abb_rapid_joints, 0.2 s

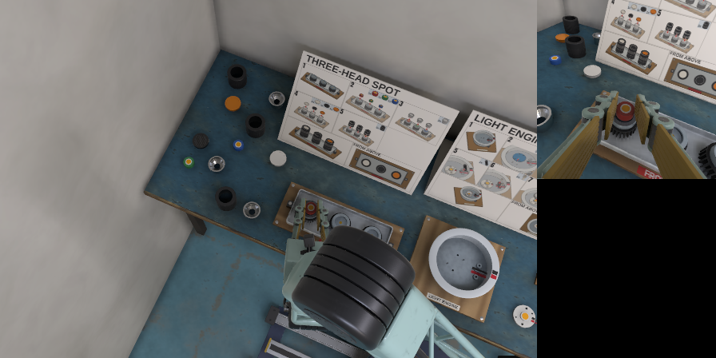R joints 9 43 140 -119 57 3, 606 -346 93, 25 -78 -57, -95 -31 0, 30. Torso joints 89. Base. Camera 571 40 1412, 12 -30 -95, -92 -40 1
MoveAbsJ [9.4,43.3,139.9,-119.1,56.7,3.3], vmax, fine, tool0;
g_MoveTo 30.1;
Set_torso [88.8];
Set_base [0.0,0.0,0.0];

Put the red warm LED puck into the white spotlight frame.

MoveAbsJ [9.4,44.4,139.8,-119.7,57.3,4.4], vmax, fine, tool0;
g_MoveTo 0.3;
Set_base [-0.1,0.0,0.0];
